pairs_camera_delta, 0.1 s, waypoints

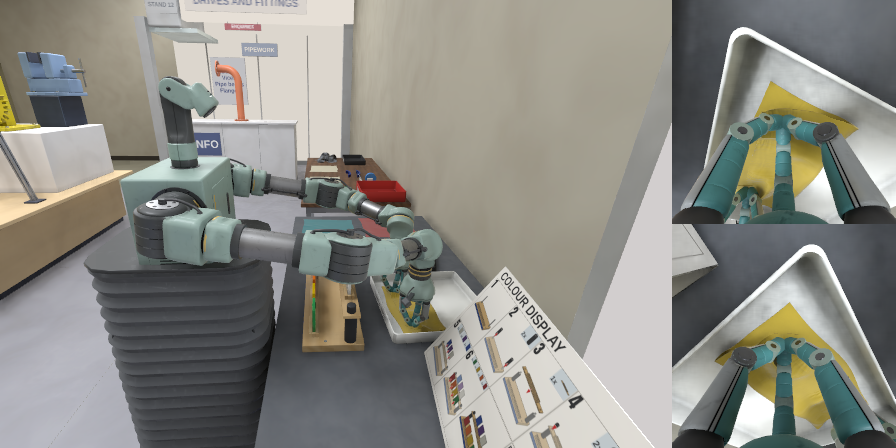R 221 275 927, -1 93 37, -47 -34 81, 0, tips 0 -6 148, 5 4 149, -6 4 149. L 194 214 1087, -1 93 37, 47 -32 82, 0, tips 0 5 146, 5 -5 147, -6 -5 146. Base. Camera 617, 1 -93 -37

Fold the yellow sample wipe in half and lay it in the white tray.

R: position x=+0 y=+1 z=+1 rotation rx=-0.1 ry=-0.8 rz=+0.2 grip=+12 thumb thumb_x=+0 thumb_y=+15 thumb_z=-8 index index_x=-19 index_y=-12 index_z=-13 middle middle_x=+19 middle_y=-11 middle_z=-13 | L: position x=+0 y=+2 z=+1 rotation rx=+0.0 ry=+0.9 rz=+0.4 grip=+1 thumb thumb_x=+0 thumb_y=-12 thumb_z=-7 index index_x=-14 index_y=+9 index_z=-9 middle middle_x=+13 middle_y=+9 middle_z=-9 | base forward=+0 left=+0 turn_left=+0.0
